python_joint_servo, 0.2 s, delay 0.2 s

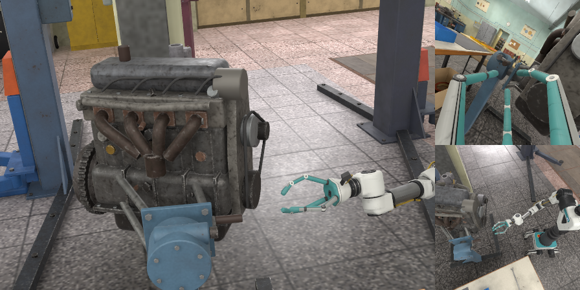R joints 18 22 -38 101 -48 -10 159, 697 14 835, 87 50 2, 50 -87 2, 51, tips 0 -31 200, 28 16 200, -28 16 200. Torso joints 240. Camera 668 1348 1606, 15 -91 -40, -99 -14 -7
arm.servo_j([0.317, 0.378, -0.671, 1.755, -0.831, -0.180, 2.778])
arm.gripper.move(0.051)
arm.move_thumb(0.000, -0.031, 0.200)
arm.move_index(0.028, 0.016, 0.200)
arm.move_middle(-0.028, 0.016, 0.200)
torso.move(0.240)

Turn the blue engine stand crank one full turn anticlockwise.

arm.servo_j([0.430, -0.035, -0.635, 1.441, -1.144, -0.412, 2.575])
arm.gripper.move(0.050)
arm.move_index(0.027, 0.016, 0.200)
